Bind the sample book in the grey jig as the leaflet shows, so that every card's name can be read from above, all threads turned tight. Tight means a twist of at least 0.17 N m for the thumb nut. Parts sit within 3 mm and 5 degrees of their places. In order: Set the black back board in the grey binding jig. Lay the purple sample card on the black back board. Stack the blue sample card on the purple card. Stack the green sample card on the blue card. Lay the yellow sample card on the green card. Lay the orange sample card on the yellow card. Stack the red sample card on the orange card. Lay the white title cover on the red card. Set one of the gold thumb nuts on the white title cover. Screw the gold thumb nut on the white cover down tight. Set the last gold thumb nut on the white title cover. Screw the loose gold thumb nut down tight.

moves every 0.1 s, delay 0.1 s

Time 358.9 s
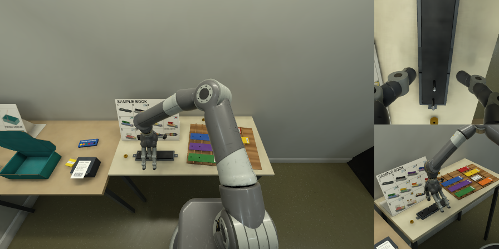C550 R446707371499600496500496400066t500454676i530624657m500543678r470624657e522580346

R500499500
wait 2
Rt500497501m500503501
Rt500487504m500514503
Rt500469504m500529503
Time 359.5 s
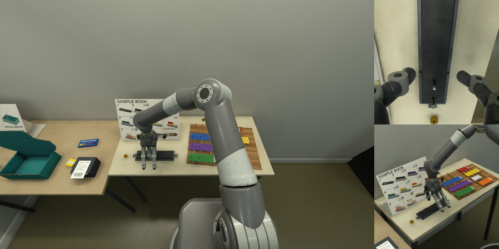C550 R446706371499600496500496400069t500453676i530625657m500545679r470625657e522580346

Rt500459500m500534501
Rt500467497m500533497
hold
Rt500491497
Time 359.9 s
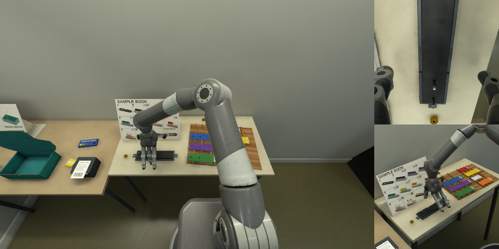C550 R446706371499600496500496400150t500413678i530625657m500585680r470625657e522580346

hold
Rt500498499
R502500500t500507499m500492499
R506500501t500512500m500488500
